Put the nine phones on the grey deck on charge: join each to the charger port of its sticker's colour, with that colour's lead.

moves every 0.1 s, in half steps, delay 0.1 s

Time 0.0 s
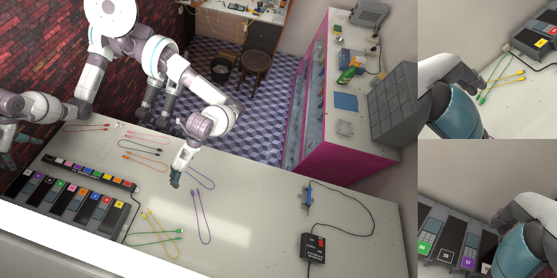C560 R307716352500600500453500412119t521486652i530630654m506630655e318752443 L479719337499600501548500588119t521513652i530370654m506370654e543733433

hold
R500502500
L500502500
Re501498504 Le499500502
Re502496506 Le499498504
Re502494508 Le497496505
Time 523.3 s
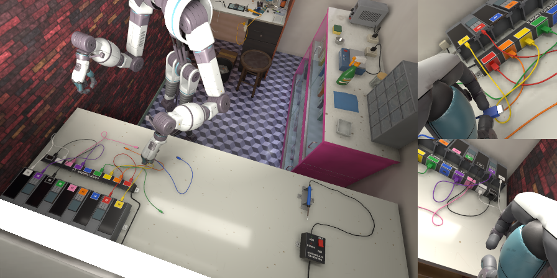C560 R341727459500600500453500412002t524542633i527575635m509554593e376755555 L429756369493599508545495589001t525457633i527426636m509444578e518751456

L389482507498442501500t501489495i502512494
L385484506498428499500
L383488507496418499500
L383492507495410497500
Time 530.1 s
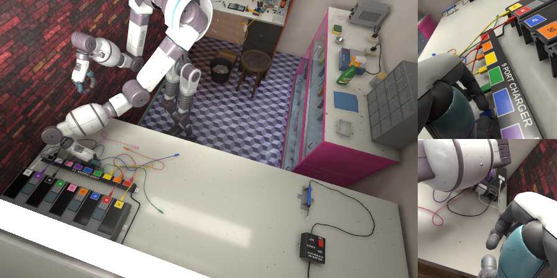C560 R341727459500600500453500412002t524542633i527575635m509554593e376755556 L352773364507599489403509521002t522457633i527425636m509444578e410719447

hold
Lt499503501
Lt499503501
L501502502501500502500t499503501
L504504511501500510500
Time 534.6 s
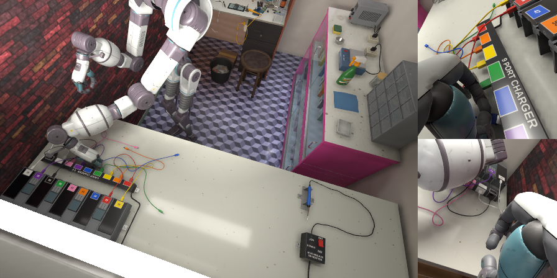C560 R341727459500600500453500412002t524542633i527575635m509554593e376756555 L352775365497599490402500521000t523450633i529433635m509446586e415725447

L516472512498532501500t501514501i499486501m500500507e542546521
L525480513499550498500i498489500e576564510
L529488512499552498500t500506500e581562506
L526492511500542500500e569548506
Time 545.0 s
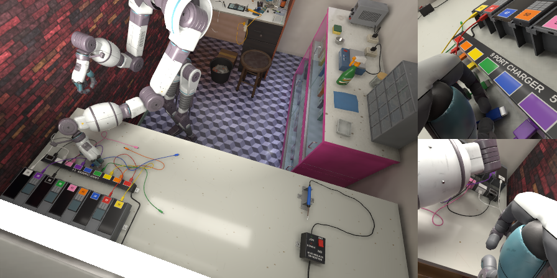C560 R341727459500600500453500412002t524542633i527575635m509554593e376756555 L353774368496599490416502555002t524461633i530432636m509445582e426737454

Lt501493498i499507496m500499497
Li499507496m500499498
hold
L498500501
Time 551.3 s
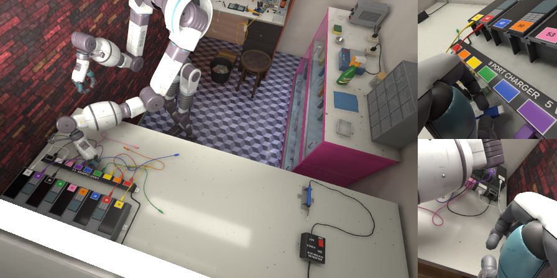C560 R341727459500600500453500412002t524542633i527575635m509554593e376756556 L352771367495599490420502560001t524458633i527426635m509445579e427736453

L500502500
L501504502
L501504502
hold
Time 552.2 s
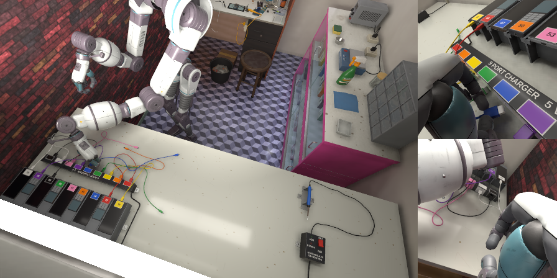C560 R341727459500600500453500412002t524542633i527575635m509554593e376755556 L352772368496599490418502557002t524458633i527426635m509444578e425736453

L499504504502454499500e452458487
L502500499501448498500t501495498i501506497e424448513
L499506504503452497500t501493498i501507497e416446528
L498508507501468498500t501492497i501508496
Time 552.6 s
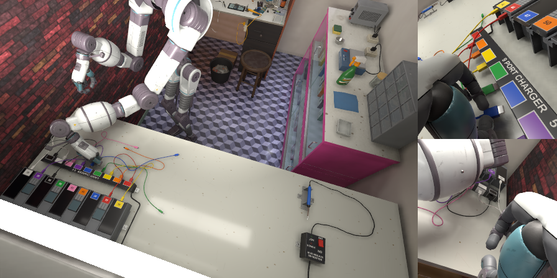C560 R341727459500600500453500412002t524542633i527575635m509554593e376755556 L353772368499600490404502527002t525458633i527427635m509444578e412726454

L499508504499482498500t501491496i502509495e473476506
Lt500492497i501508496
Lt500496498i501505497
hold
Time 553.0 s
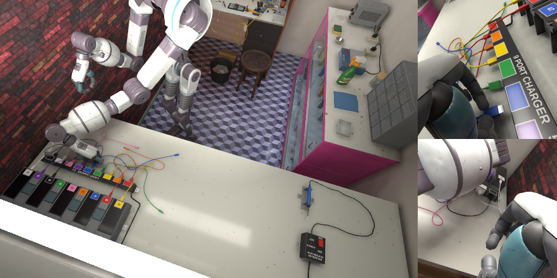C560 R341727459500600500453500412002t524542633i527575635m509554593e376755556 L352773369501600491401503515002t525457633i527427636m509444578e409723455

hold
hold
hold
hold
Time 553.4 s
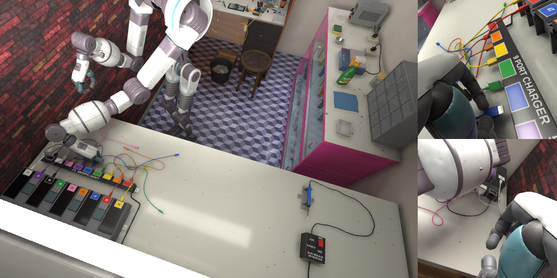C560 R341727459500600500453500412002t524542633i527575635m509554593e376755556 L353774369501600491401503515002t524458633i527427635m509444578e409723455

L500500500
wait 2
L498500494501500502500
L498500488499500504500e505498488
L498500488e507498483
L500500492501500502500e508498485
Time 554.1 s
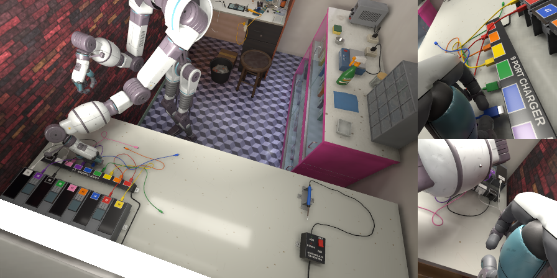C560 R341727459500600500453500412002t524542633i527575635m509554593e376755556 L352773367500600490401501515002t524458633i527427635m509444578e409722454

Le503500491
hold
hold
L500500500
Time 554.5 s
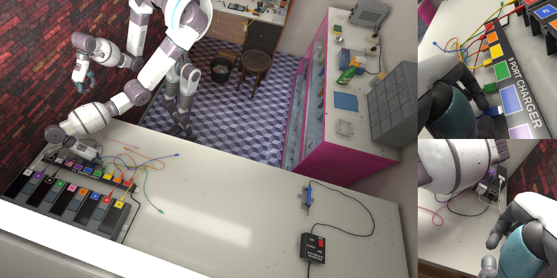C560 R341727459500600500453500412002t524542633i527575635m509554593e376755556 L352773367499600491401501515002t524458633i527427635m509444578e410722452

hold
L499502498
L499500496
L498500494e502494487
L498500494e504494486
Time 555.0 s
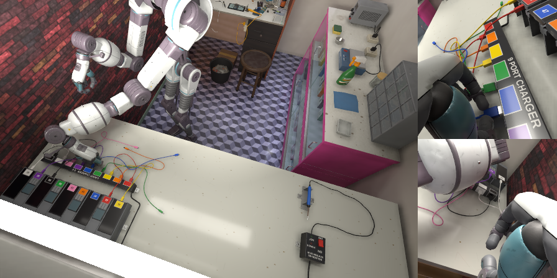C560 R341727459500600500453500412002t524542633i527575635m509554593e376755556 L352773366499600491401501515002t524458633i527427635m509444578e410722452

Lt501494498e501496491
Lt502493497i501507497
Lt502492497i501508497
Lt502491496i501509496
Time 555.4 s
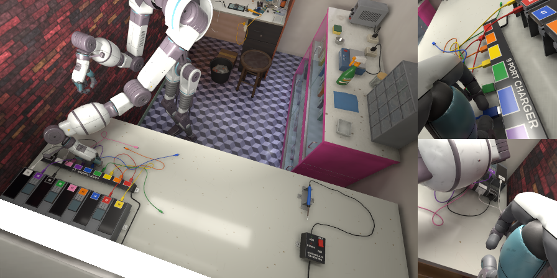C560 R341727459500600500453500412002t524542633i527575635m509554593e376755556 L351773366499600491401501515002t524457633i527426635m509444578e410721450

Lt502488495i502512494
L501502496499500498500t503486493i503514492
L500502492498500494500t503485493i503515492
L499500490e501492483
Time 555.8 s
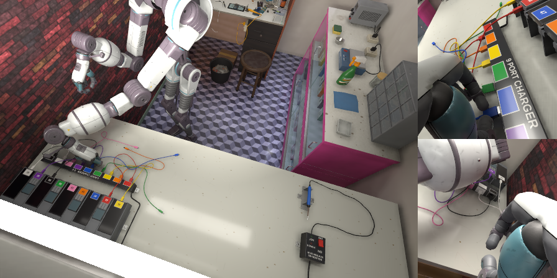C560 R341727459500600500453500412002t524542633i527575635m509554593e376755556 L351773366500600491401501516002t524457633i527427636m509444578e410721450

L499500490498500499500e505496484
L499502490
hold
hold
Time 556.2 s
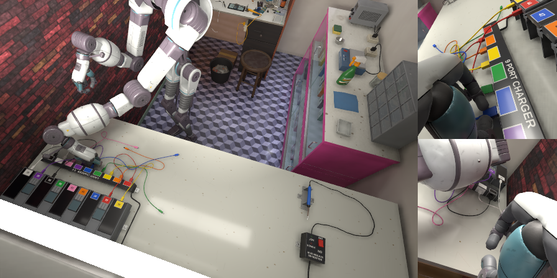C560 R341727460500600500453500412002t524542633i527575635m509554593e376755556 L351773365502599489401503516001t524457633i527426636m509444578e411720448

hold
L499500490
L498500488t504479489i504521487e503490482
L497500484t505478488i505522486e504488478
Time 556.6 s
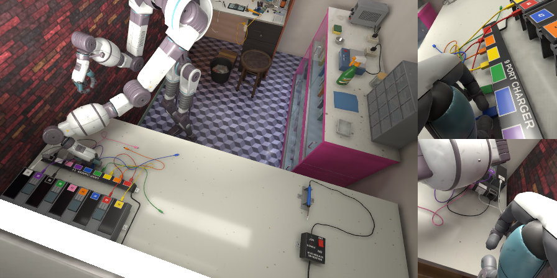C560 R341727460500600500453500412002t524542633i527575635m509554593e376755556 L351774365502599489401503516001t523457633i527426636m509444578e410720448

L499502484t505477488i504523486e502488480
hold
hold
hold
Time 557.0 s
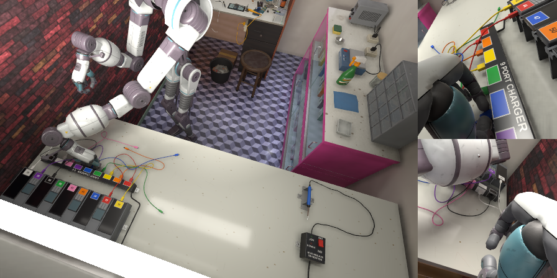C560 R341727459500600500453500412002t524542633i527575635m509554593e376755556 L351773363502599489401503516001t522457633i527427637m509444578e411718444

L499500498
L500500500t506482490i503518489
Lt502494497i501506497
Lt499500500i499500500
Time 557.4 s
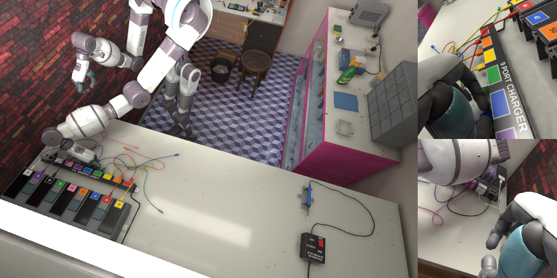C560 R341727459500600500453500412002t524542633i527575635m509554593e376755556 L351773363502599489401503516001t522457634i528427637m509444578e411718444

L499502498t499501500i499499500
Lt500502500i500498500
Li500498500
Lt500504500i499496500
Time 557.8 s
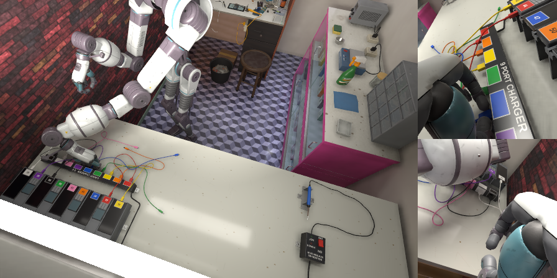C560 R341727459500600500453500412002t524542633i527575635m509554593e376755556 L351774363502599489401503516003t521458633i527425637m509444578e411718444

hold
Lt500504500i500498500
hold
L499502502
L502502514501506504500t500503501e508526525
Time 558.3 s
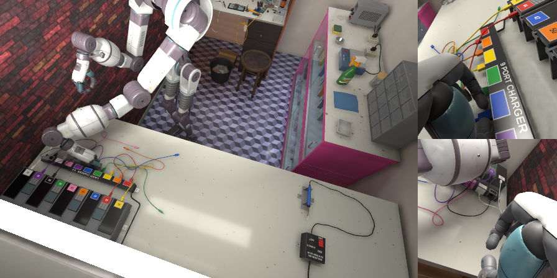C560 R341727459500600500453500412002t524542633i527575635m509554593e376755556 L351773363501599489401503516007t522460633i527422637m509444578e411718444

L508502527502510506500e516548545
L514506533499506504500e513548550
L515506529t500500501m500500502e505532544
L507504517t501497500i499501499m500501507e499514525
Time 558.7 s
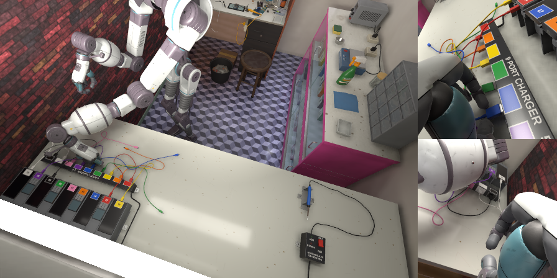C560 R341727459500600500453500412002t524542633i527575635m509554593e376755556 L353774368497599490402499520009t522463634i527422637m509444578e414727454

Lt502497500m500502509e498504507
Lm500502509
Lm500500507
hold
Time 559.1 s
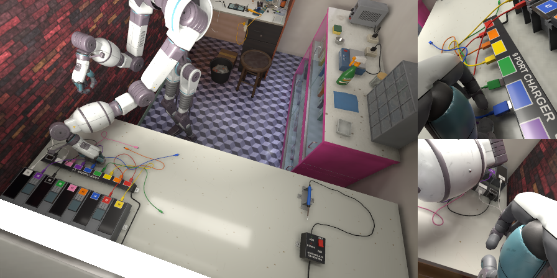C560 R341727459500600500453500412002t524542633i527575635m509554593e376756556 L353775369497599490402499520005t523460634i526423636m509446588e414728455

Lm500499503
hold
L501506498
Lt501497500i501504500e506500492
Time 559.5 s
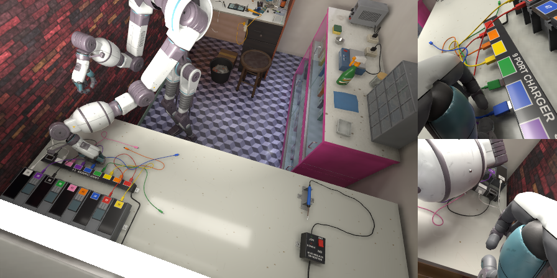C560 R341727459500600500453500412002t524542633i527575635m509554593e376756556 L353775369497599490402500520005t524460634i526423636m509445593e414728455

L500504500t501495500i501506500
L500500500
Lt500496500i500506500
Lt500497500i501505500
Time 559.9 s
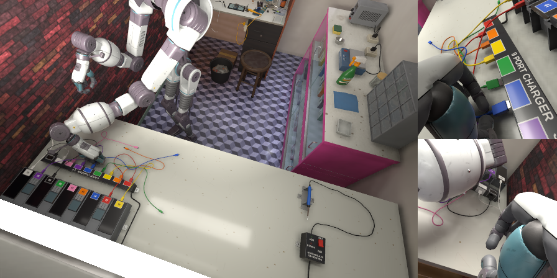C560 R341727459500600500453500412002t524542633i527575635m509554593e376755556 L353775369497599489402500520000t525456634i527428636m509445593e414728454

Lt500496499i501506499
Lt500496499i501505499
Lt500495499i501505499
hold
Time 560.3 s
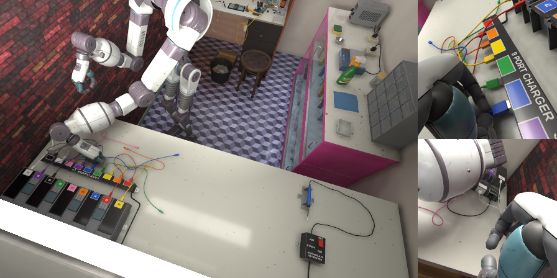C560 R341727459500600500453500412002t524542633i527575635m509554593e376756556 L353776369497599490402500520000t525453634i528434636m509445593e414728454

Lt500497498i500503498
Lt501492495i501508495m500500497
Lt501487492i502513492m500501496
L499498498t502486492i503513492m500501496
L498494499m500500496
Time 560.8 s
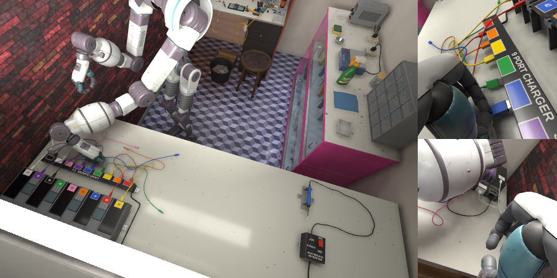C560 R341727459500600500453500412002t524542633i527575635m509554593e376756556 L353776369497599490402500520000t525451633i528437635m509445590e414728454

L496494495m500500496
L498498492t502486493m500500496
L496500489m500500496
L498500486m500500496e503492482
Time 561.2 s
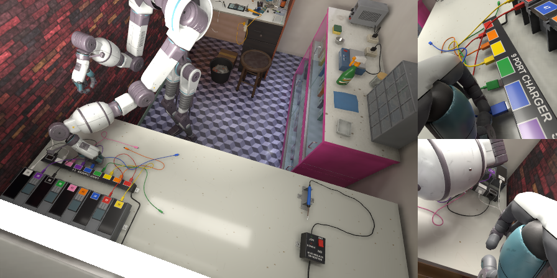C560 R341727460500600500453500412002t524542633i527575635m509554593e376756556 L353775369497599489402500520000t523450633i528437635m509446585e414727453

L498500486i503512492m500500496e506492477
L497504484e506490477
L495502483m500499498e502488479
L494500481m500499498e502486479
